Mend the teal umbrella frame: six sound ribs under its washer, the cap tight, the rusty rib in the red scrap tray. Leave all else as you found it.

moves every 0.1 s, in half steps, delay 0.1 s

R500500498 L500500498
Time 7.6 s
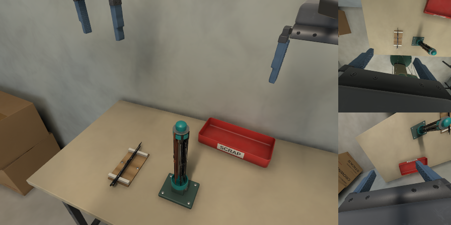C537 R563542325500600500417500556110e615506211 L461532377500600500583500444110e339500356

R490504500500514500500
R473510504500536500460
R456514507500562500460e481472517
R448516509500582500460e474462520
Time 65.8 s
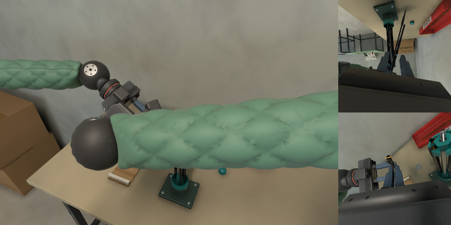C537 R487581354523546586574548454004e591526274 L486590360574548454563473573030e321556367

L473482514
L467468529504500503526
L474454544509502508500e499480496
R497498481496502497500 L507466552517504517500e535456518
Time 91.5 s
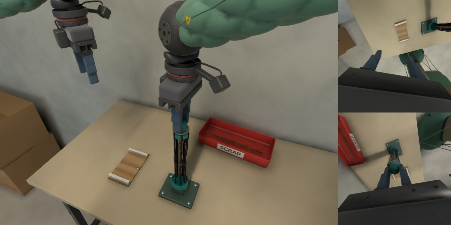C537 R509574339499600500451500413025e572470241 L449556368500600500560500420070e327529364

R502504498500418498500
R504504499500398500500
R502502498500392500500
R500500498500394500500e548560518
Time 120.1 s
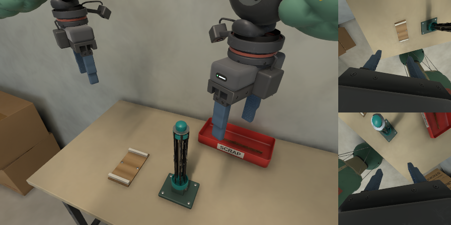C537 R533556315500600500578500562070e614511223 L449556368500600500560500420070e326529364

R590498412500470500500e541550391
R587502419498482500500e532544396
R571502437
R554500454
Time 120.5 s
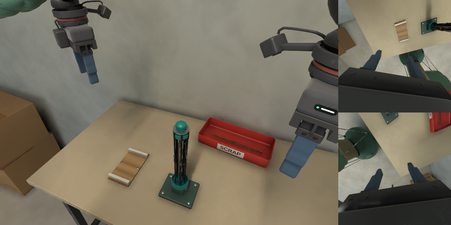C537 R553556297499600500564500576070e624523195 L449556367500600500560500420070e326529364

R531500475500500498500
hold
hold
hold
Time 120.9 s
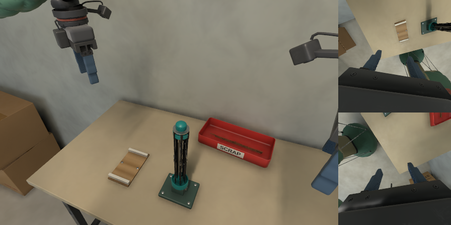C537 R557556294500600500564500577070e625525191 L449556368500600500560500420070e327529364

R498500498
hold
hold
hold
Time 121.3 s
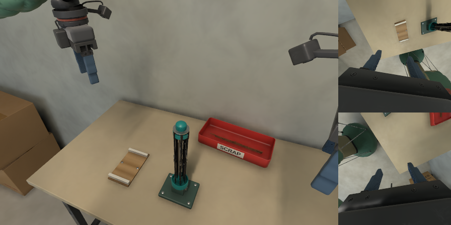C537 R557556294500600500564500576070e625525191 L449556368500600500560500420070e327529364

R498500498
hold
hold
hold
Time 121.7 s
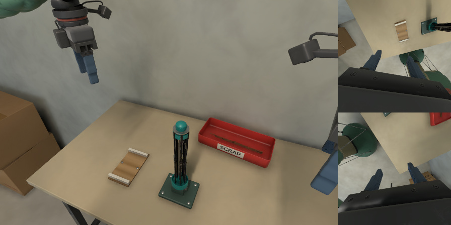C537 R557556294500600500564500576070e625525191 L449556368500600500560500420070e327529364

done
